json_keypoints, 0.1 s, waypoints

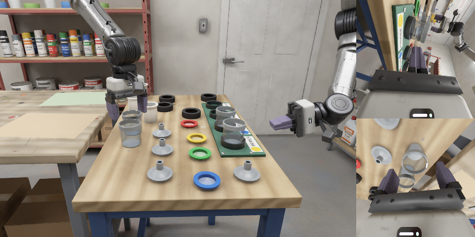R 211 -384 970, 0 0 -100, 63 -78 0, 86. L 237 54 932, 0 -97 -25, 0 -25 97, 0. Base. Camera 870 -251 1210, -93 2 -37, 2 100 0
{"right": {"points": [210.9, -383.8, 1090.2, 177.7, -342.9, 970.1, 244.3, -425.3, 970.4]}, "left": {"points": [236.6, 170.3, 962.6, 237.0, 51.7, 941.9, 236.9, 56.8, 922.5]}, "base": [0.0, 0.0, 0.000]}

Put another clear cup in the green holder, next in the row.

{"right": {"points": [211.7, -383.9, 1053.4, 178.2, -342.1, 933.7, 244.4, -424.8, 933.2]}, "left": {"points": [236.6, 170.5, 962.6, 237.0, 51.8, 942.1, 236.9, 57.0, 922.4]}, "base": [-0.1, 0.0, 0.000]}
